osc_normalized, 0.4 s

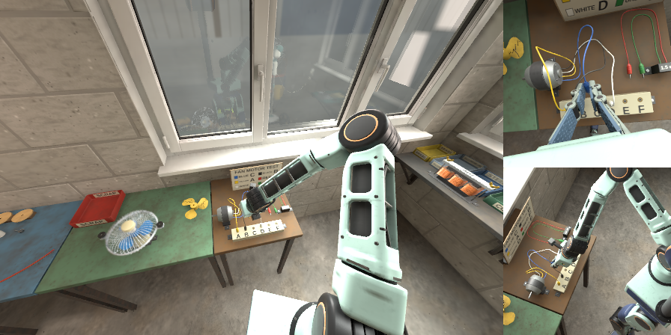R 437 250 860, 34 20 -92, 50 -86 0, 12. Base. Camera 1 151 1582, 72 14 -68, 19 -98 0

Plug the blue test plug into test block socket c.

[-0.092, -0.092, -0.023, 0.218, -0.385, 0.045, 1.00, 0.000, 0.000, 0.000]
